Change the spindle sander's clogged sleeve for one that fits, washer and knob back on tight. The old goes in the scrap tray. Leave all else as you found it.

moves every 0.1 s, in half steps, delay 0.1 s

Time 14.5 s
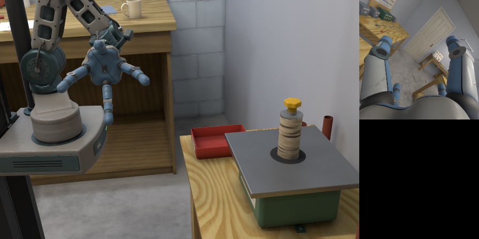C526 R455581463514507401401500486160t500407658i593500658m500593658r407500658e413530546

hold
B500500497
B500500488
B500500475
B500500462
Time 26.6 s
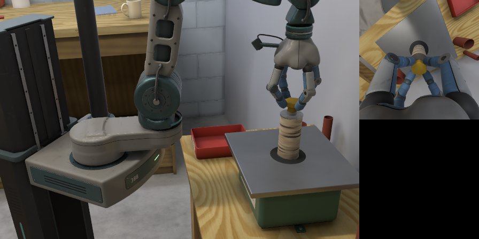C526 R568601477501600500586499551034t500474656i526500657m500526657r474500657e496528477

R500498500500392500500
R500498500500392500500
R500498500500392500500
R500500500500392500500
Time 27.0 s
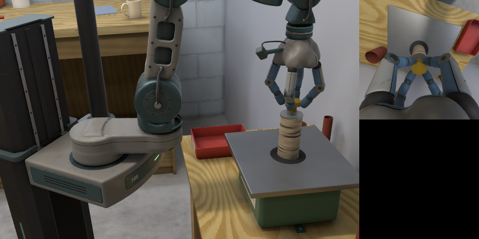C526 R568601477500600501524499597034t500474656i526500657m500526657r474500657e496528473

R500500500500390500500
R500498500500390500500i464501479r535501479
R500498500500394498500i464501479r535501479
R500500500500408498500i464501479r535501479
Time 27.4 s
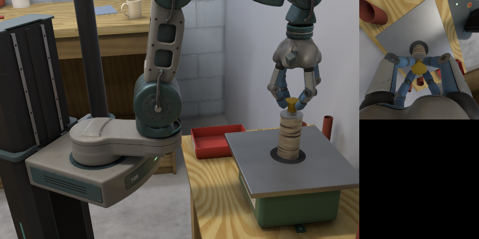C526 R568601477500600500438500579034t500474656i526500657m500526657r474500657e496528469

R500500500500426498500i464501478r535501479
R500498500500456500500i464501479r535501479
Ri464501479r535501479
Ri464502478r535502479
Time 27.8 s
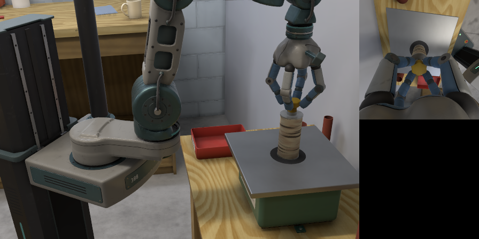C526 R568601477500600500415500552034t500474656i526500657m500526657r474500657e497528467

Ri464502478r535502479
Rt500516492i472501485m500471484r528501485
Rt500506498i490500496m500490496r510500496
R500500500500502500500t500499500i501500500m500501500r499500500
R500500500500504500500t500497500i503500500m500503500r497500500
R500500500500510500500t500495500i505500500m500505500r495500500
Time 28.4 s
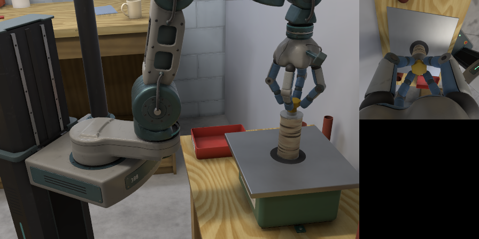C526 R568601477500600500415500553039t500471657i529500657m500529658r471500657e497528467

R500500500500538500500t500494501i506500500m500506500r494500500
R500500500500568500500t500496501e497498519
R500500500500590500500
R500500500500602500500i501500500r499500500
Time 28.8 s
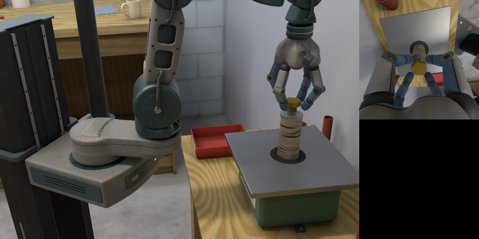C526 R568601477500600501446500584049t500466657i534500658m500534658r466500657e496528470

R500500498500608500500
R500500500500608500500
R500500502500606502500
R500500500500606502500
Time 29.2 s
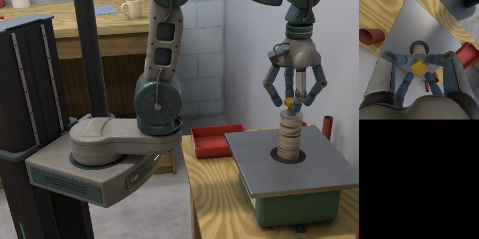C526 R568601477500600501533499595050t500466657i534500658m500535658r466500658e496528473

R500500498500608500500
R500500500500608500500
R500498500500608500500
R500500500500608502500
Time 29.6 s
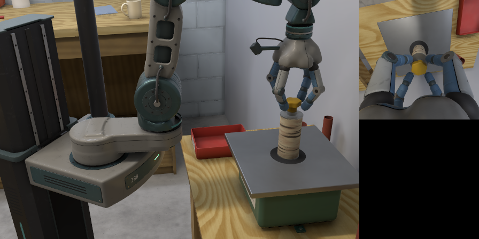C526 R568601476500600500586499551050t500466658i534500658m500535658r466500658e496528477

R500500500500606500500
R500500500500606500500
R500500500500608500500
R500500500500608500500e503502524
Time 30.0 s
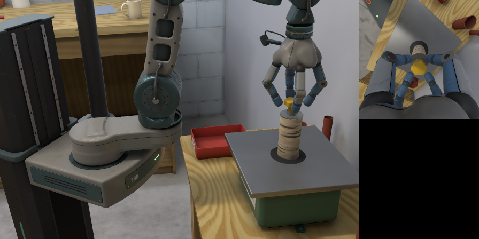C526 R568601476500600500596500474050t500466658i534500658m500535658r466500658e496528481

R500500500500608500500
R500498500500608500500
R500498498500606500500
R500500500500606500500
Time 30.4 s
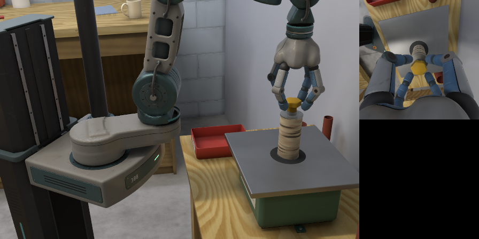C526 R568601476500600500539500408050t500466657i534500658m500535658r466500658e496528485

R498500502500608500500
R498500500500608500500
R500500498500608500500
R500500498500608500500
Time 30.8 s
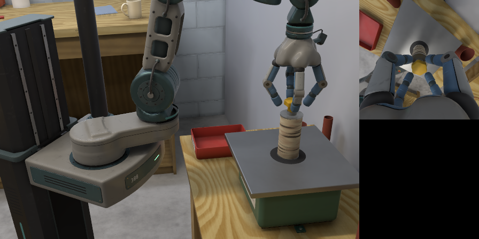C526 R568601476500600500470500404050t500466658i534500658m500535658r466500658e497529488

R500500500500606500500
R500500500500604500500
R500500500500592500500
R500500500500574500500
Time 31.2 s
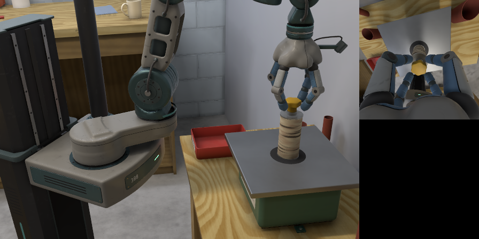C526 R568601476500600500413500451050t500466657i534500658m500535658r466500658e497529490

R500500500500542500500
R500500500500516500500
hold
hold
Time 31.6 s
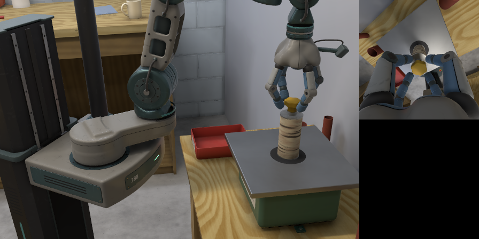C526 R568601477500600501405500469050t500466658i534500658m500535658r466500658e497529491

R500498500500496498500t500505500i495500500m500494500r505500500
hold
R500500500500496500500t500505500i495500500m500494500r505500500
R500500500500490502500t500505500i495500500m500494500r505500500
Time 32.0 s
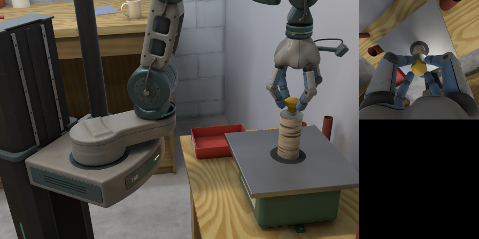C526 R568601477500600500406501467040t500471658i530500658m500529658r470500657e497529491

R500500500500464500500t500505500i495500500m500494500r505500500
R500500500500432500500t500500499i499500500m500499500r505500500
R500500500500408500500t500506498i492500497m500490496r508500497
R500502500500398500500t500512494i483500492m500481491r516500492
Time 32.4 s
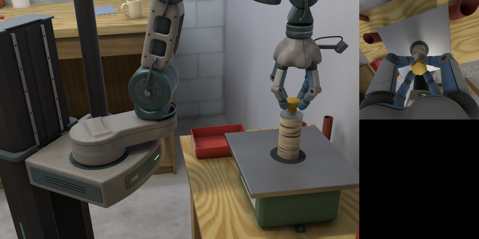C526 R568601477500600500429500429037t500472658i528500658m500528658r473500658e497529489

R500500498500394498500t500516493i476500488m500475487r523500488
R500500498500392500500r522500489e499498494
R500500500500392500500
R500500500500392500500
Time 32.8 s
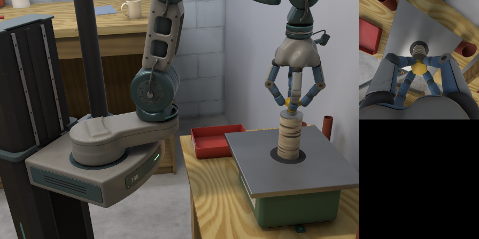C526 R568601477500600500511500401034t500474657i527500657m500527658r474500657e497529488

R500498500500392500500
R502500500500392500500
R502500500500392500500
R500498500500392500500
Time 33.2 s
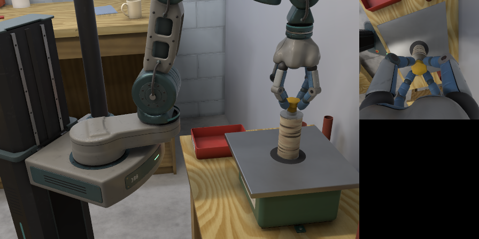C526 R568601477500600500573500431034t500474657i527500657m500527658r474500657e496528484

R500498500500392500500
R500500500500392500500
R500500500500392500500
R500500500500392500500
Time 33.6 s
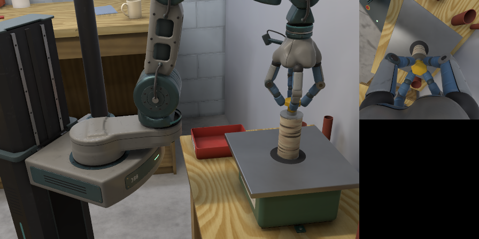C526 R568601476500600500599500514034t500474657i527500657m500527658r474500657e496528480

R500500500500392500500
R500498500500394500500
R500498500500394500500
R500500500500392500500
